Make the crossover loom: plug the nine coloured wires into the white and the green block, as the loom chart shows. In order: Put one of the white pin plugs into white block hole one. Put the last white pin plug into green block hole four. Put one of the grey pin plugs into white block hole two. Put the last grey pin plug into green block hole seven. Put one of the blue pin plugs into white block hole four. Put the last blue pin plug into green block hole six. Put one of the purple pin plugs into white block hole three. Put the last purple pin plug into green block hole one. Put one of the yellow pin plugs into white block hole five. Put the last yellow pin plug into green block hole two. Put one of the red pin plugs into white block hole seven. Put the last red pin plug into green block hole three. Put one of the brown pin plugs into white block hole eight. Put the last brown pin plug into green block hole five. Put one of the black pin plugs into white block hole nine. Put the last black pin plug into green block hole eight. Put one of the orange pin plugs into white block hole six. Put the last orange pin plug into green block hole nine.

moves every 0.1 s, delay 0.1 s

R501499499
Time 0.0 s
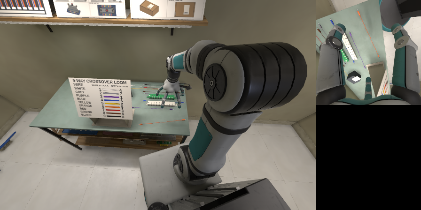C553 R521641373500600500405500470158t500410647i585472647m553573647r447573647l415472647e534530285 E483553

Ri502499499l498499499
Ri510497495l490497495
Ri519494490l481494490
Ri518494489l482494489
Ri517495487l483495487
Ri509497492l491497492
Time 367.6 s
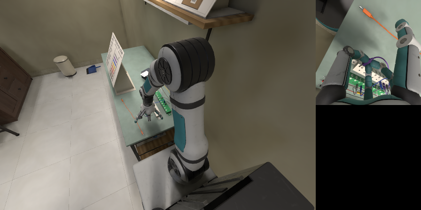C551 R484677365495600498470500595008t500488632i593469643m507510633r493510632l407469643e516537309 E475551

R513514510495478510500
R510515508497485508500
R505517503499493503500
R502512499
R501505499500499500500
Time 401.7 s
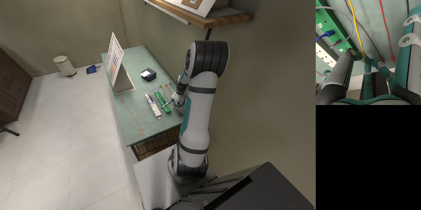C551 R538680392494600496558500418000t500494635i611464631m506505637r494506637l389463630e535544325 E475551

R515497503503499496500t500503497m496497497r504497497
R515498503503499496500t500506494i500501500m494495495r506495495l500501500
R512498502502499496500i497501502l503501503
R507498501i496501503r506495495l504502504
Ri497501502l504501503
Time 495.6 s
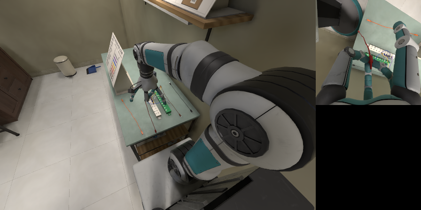C551 R487614357500600500510500599002t500490633i590471645m508510634r497504629l411471645e534530269 E475551

R489486502
R484491502500502500500
R482495503
R481497503500502501500
R483499503500503501500
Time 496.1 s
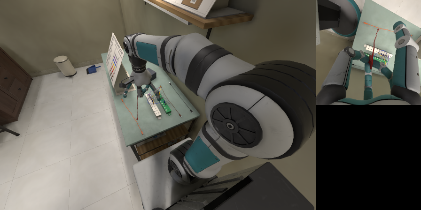C551 R478609358500600500514500599002t500490633i590471645m508510634r497504629l411471645e532529274 E475551

R486499503
R493499501
R499499500
hold
hold
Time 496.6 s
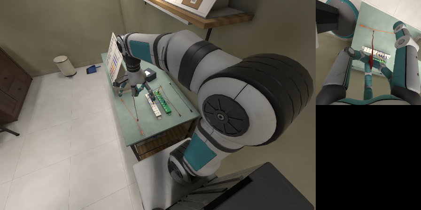C551 R474609359500600500515500599002t500490633i590471645m508510634r497504629l411471645e531529276 E475551

hold
Rt500507495m492488489
hold
hold
hold
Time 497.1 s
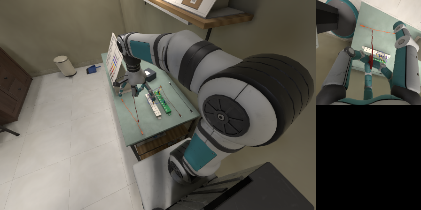C551 R474609359500600500515500599002t500490633i590471645m507510634r497503629l411471645e531529276 E475551

hold
hold
hold
hold
hold
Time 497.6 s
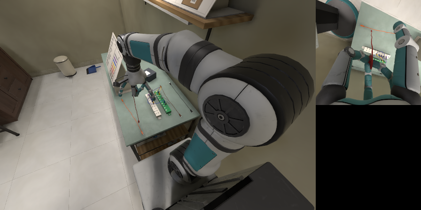C551 R474609359500600500515500599002t500490633i590471645m507510634r497503629l411471645e531529276 E475551

hold
hold
R510501503
R519503506
R521506509500501500500
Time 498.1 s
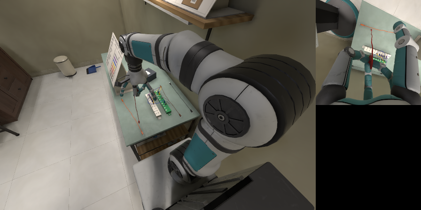C551 R478610360500600500515500599002t500490633i590471645m507510634r497503629l411471645e532529275 E475551

R518508512
R510510513m492488488
R503510514
R499510516500501500500
R497511518
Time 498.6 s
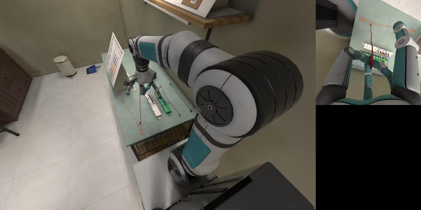C551 R482616368500600500517500599002t500490633i590471645m507510634r497503629l411471645e528529280 E475551

R494510521501502500500
R493510524501502500500
R493509526500502500500
R493508528500502500500
R492509528501503500500r502500499
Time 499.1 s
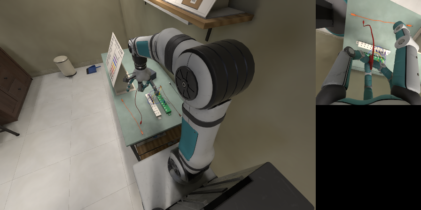C551 R478621381500600499520501598002t500490633i590471645m507510634r497503629l411471645e522531294 E475551

R493510528501504500500
R494510529501505501500
R495512530501506501500
R497514530500509500500
R501517526500512500500
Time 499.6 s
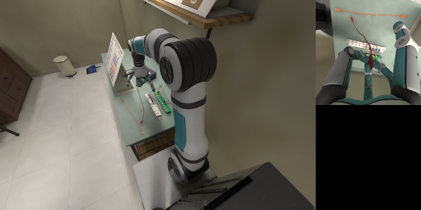C551 R474628398500600500532500595002t500490633i590471645m507510634r497504629l411471645e515537310 E475551

R511523514501517501500
R521527500501523502500
R527527489501526502500
R530526484501526501500
R530526482500526501500m493487487
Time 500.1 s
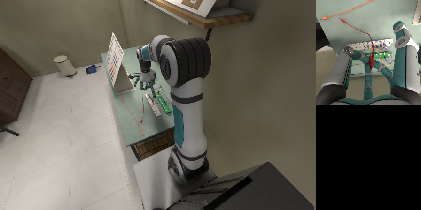C551 R484643398498600501568501573002t500490633i590471645m507510634r496504629l411471645e518537311 E475551

R529527483500525501500
R525529485501521501500
R520531488501517501500
R514531491500512500500
R508531495500506500500
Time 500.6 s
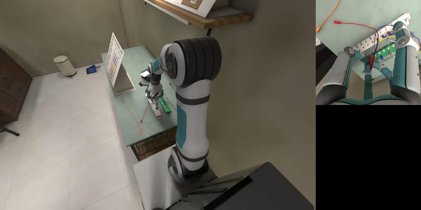C551 R496660391497600502590502543002t500490633i590471645m507510633r497504629l411471645e520537311 E475551

R504531497500502500500
R502530498500501500500
R501526499
R501520500
R501510499
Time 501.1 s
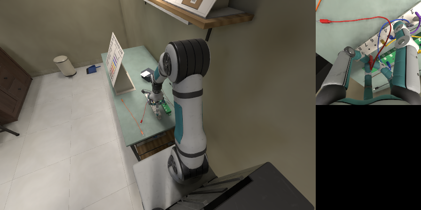C551 R497676390497600502591502541002t500490633i590471645m507510633r497504629l411471645e518541320 E475551

R501502499
hold
hold
hold
R498504500498495496500
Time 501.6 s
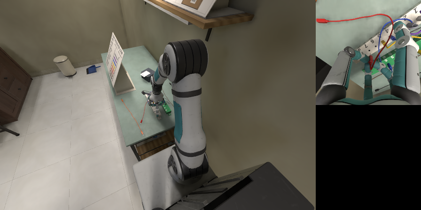C551 R497676390497600502591502541002t500490633i590471645m507510633r497504629l411471645e518541320 E475551

R496509500496491493500
R496510500497493494500
R500507499499496497500
R503504499500498499500
R504503499t500510492m493490492r502498498
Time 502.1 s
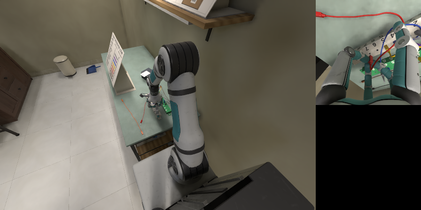C551 R496681390505600498586496550002t500490633i590471645m507510633r497504629l411471645e515545324 E475551

R503503499
R503503499
R502503499t500508493i499501500m495491493r502498498
R501504499t500507495m496491494r502499499
R501504500
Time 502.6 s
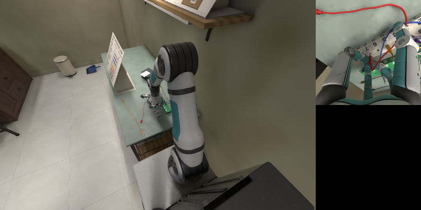C551 R497683390505600498586496550002t500490633i589471645m506511634r496504629l411471645e515546326 E475551

R500505500
Rt500508494m495490493r503498498
Rt500509493m495489492
Rm495489492r503497497
R501501499
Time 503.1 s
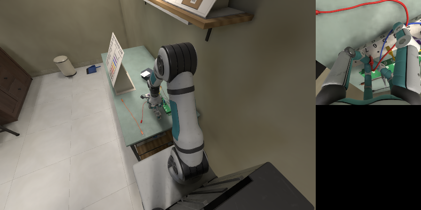C551 R497684391505600498586496550002t500491632i589472645m505511634r496504629l411471645e514546327 E475551

hold
hold
hold
hold
hold
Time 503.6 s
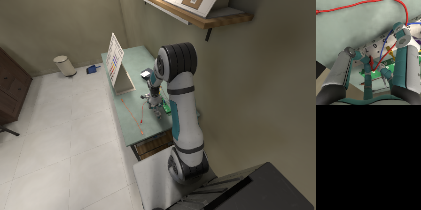C551 R497684390505600498586496550002t500491632i589472645m505511634r496504629l411471645e514546327 E475551

hold
hold
hold
hold
hold
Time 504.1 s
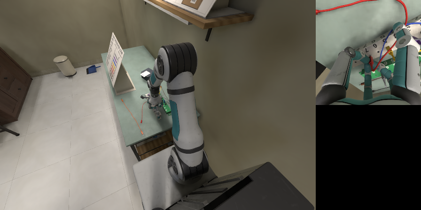C551 R497684390505600498586496550002t500491632i589472645m505511634r496504629l411471645e514546327 E475551

hold
hold
hold
hold
R501502499
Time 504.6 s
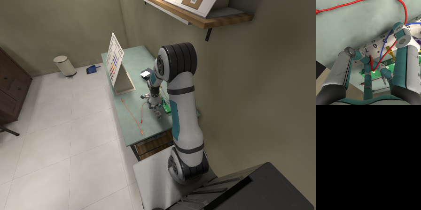C551 R497684390505600498586496550002t500491632i589472645m505511634r496504629l411471645e514546327 E475551

R501503499
R501503499
hold
hold
Rt500508494i502499499r503498498l499500499
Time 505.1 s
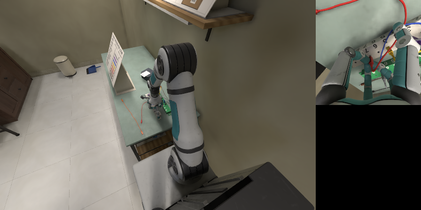C551 R497685391505600498586496550002t500491632i589472645m505512634r496504629l411471645e514546327 E475551

Rt500502497i510497495m499494495r500503500l490497495
Rt500495500i518494490m503500498r496508503l484495490
Rt500492501i517494489m505502499r495510504l479493486
Rt500492502i512496491m506503500r495508503
Rt500496501i507497493
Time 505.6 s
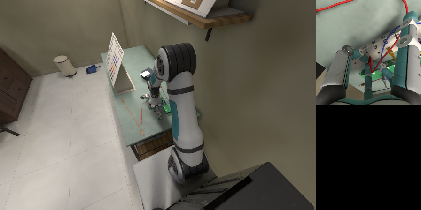C551 R497686390505600498586496550015t500484633i607465635m509513632r491512632l389464631e514547327 E475551

Ri507498493m501501500
Rl498499498
R501496500i505499496
R500489502501500502500i502499498
R499484503501500504500i504498496l500500499
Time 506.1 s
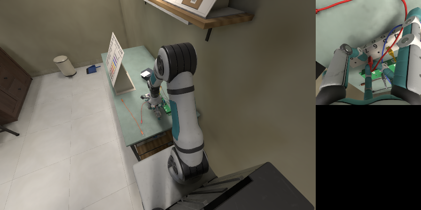C551 R497683391504600499586497550018t500483633i611464631m510514632r490514633l387463629e515546326 E475551

R500484502501500504500i502499498
R500488502501500503500
R500494500501500501500
Rl500500501
hold
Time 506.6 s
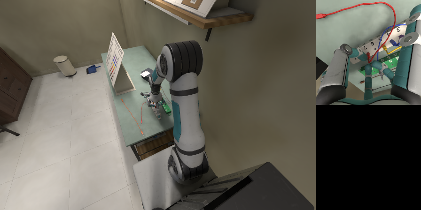C551 R496679392500600500586500550018t500483633i613463629m510514632r490514633l387463629e517543323 E475551

Rt500504500m498498501r502497500l500500501
Rt500505500m497496501r503496500
Rt500505500m497496500r503496500
Rt500506500m497495500r503496500l499500499
Rt500505500m497495500r503496500
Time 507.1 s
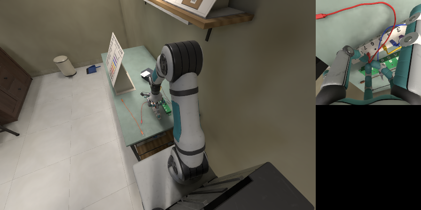C551 R496679392500600500587500550007t500489633i613463629m507510633r493510633l389464631e517543323 E475551

Rt500506499m497495499r503495499
Rt500505500m495495501r504495501
Rt500505500m495495501r505495501
Rt500506499m494494499r506494499
Rt500501498m497498497r507494497
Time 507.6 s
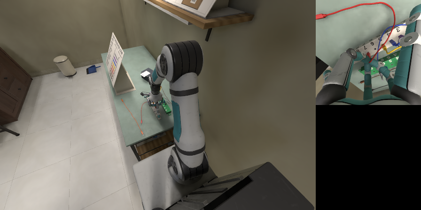C551 R496678392500600500587500550000t500493635i613463629m506505637r494505637l389464631e517543323 E475551

Rt500505495i499501501m495496496r506496496l499500499
Ri497501503m495496497l501500501
Ri496501504l502501502
Ri495501504l502501502
Rl502501502
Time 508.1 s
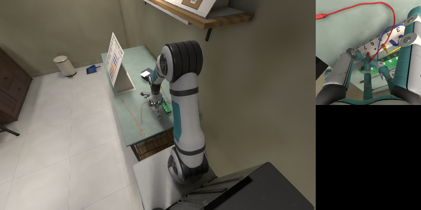C551 R496678392500600500587500550000t500493635i608465634m506504636r495503636l391465633e517543323 E475551

Ri497501502
Ri496502503l502500501
R501502500t500509493m493493494r507494494
R501505500t500515487i496502503m489488489r511489488l501500501
R501507499t500521480i494502504m485483482r514484481l506502504
R501509498t500521479i493502504m485483481r515484480
R501511498i493502504l506502504
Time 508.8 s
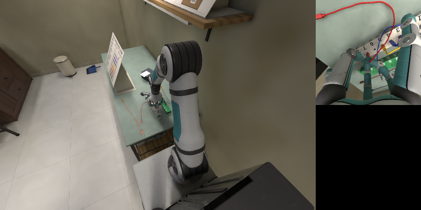C551 R496679392500600501587500550000t500494634i600468639m505504635r495503636l397466637e516544324 E475551

R501513498i493502504l506502504
R501513499l507502504
Ri495502503l507502504
Ri496501502
Rl504502502
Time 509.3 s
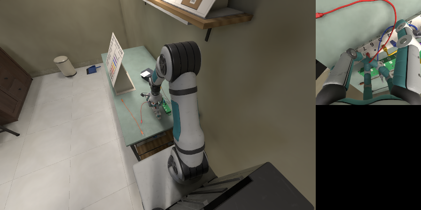C551 R496680393500600501587500550000t500494633i592470644m505504635r495503635l407469643e516545325 E475551

hold
Rl503501501
hold
R500509498t500518484i501500500m487486485r513487485l499500500
R500506498t500501499i509497495m498501499r502501499l490497495
R500504499t500475511i518494489m513521509r486523509l484495490
R500501499t500464513i518494487m518528511r481531511l482494487
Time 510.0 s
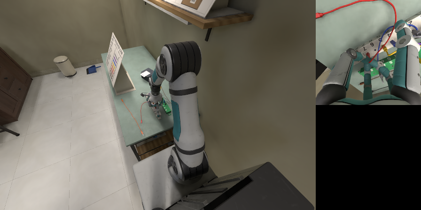C551 R496680392500600501587500550003t500492633i599468640m507508636r492508637l402468641e516544324 E475551

R501498499t500464513i512496491m522532510r482528509l486495490
R501496499t500480504m513518505r489517504
R501495499t500494500i504499496m506508501r495507501l496498496
R501495499i504499496m501501500
R501496499t500499500
